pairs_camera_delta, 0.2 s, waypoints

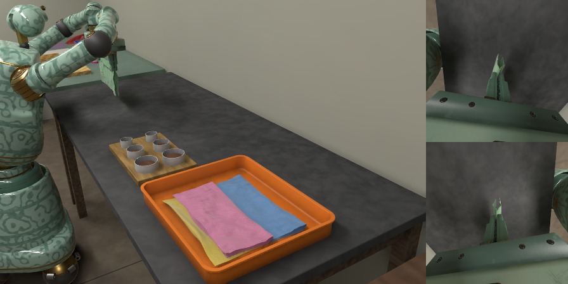R -428 -320 1713, 3 91 41, -87 22 -43, 2. L -547 -410 1918, 2 91 41, 88 -21 43, 2. Base. Camera 606, -4 -91 -41

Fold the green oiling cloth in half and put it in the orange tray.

R: position x=+1 y=+0 z=+0 rotation rx=-0.1 ry=+0.1 rz=+0.0 grip=+1 | L: position x=+1 y=+0 z=+1 rotation rx=+0.0 ry=-0.1 rz=+0.2 grip=+1 | base forward=+0 left=-2 turn_left=+0.0
